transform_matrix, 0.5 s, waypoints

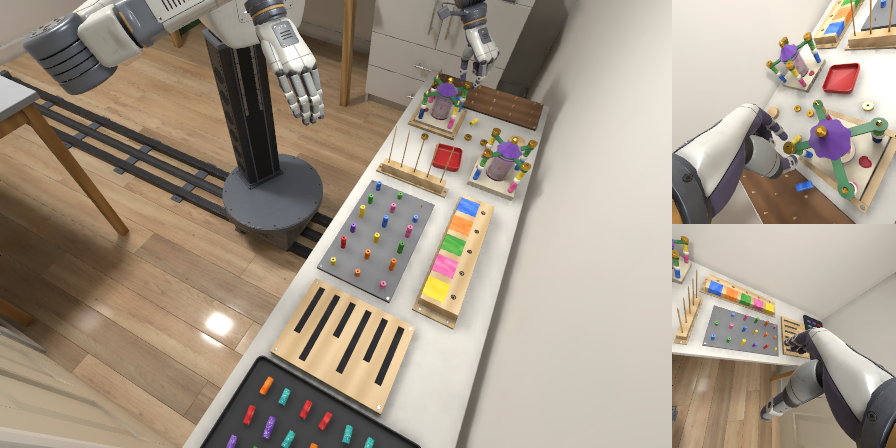R 503 -149 1089, 0 0 -100, 100 0 0, 96, tips 15 -12 123, 21 106 124, 4 106 125, -13 107 122, -28 104 102. L 512 423 922, -1 0 -100, -100 10 1, 15, tips 15 -26 125, 15 -68 125, 6 -43 73, -10 -40 65, -22 -39 58. Base. Camera 1014 -471 1517, -44 38 -81, 61 79 4
right matrix: 0.000 1.000 0.000 0.503 1.000 0.000 0.001 -0.149 0.001 0.000 -1.000 1.089; gripper: 0.096; thumb: 0.015 -0.012 0.123; index: 0.021 0.106 0.124; middle: 0.004 0.106 0.125; ring: -0.013 0.107 0.122; little: -0.028 0.104 0.102
left matrix: -0.098 -0.995 -0.009 0.512 -0.995 0.098 0.002 0.423 -0.002 0.009 -1.000 0.922; gripper: 0.015; thumb: 0.015 -0.026 0.125; index: 0.015 -0.068 0.125; middle: 0.006 -0.043 0.073; ring: -0.010 -0.040 0.065; little: -0.022 -0.039 0.058
base: 0.000 0.000 0.000

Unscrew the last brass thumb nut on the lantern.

right matrix: 0.000 1.000 0.000 0.504 1.000 0.000 0.000 -0.149 0.000 0.000 -1.000 1.088
left matrix: -0.761 -0.649 -0.002 0.513 -0.649 0.761 0.002 0.424 0.000 0.003 -1.000 0.921; gripper: 0.014; thumb: 0.015 -0.025 0.125; index: 0.016 -0.068 0.125; ring: -0.010 -0.041 0.065; little: -0.021 -0.040 0.059
